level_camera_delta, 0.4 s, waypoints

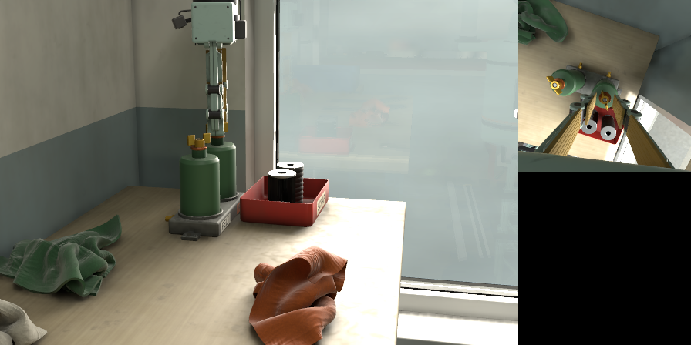R -87 244 1426, 0 100 0, 6 0 100, 44. Base. Camera 436, 0 24 97, 100 0 0

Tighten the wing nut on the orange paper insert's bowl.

R504462496500501500556 B500500500
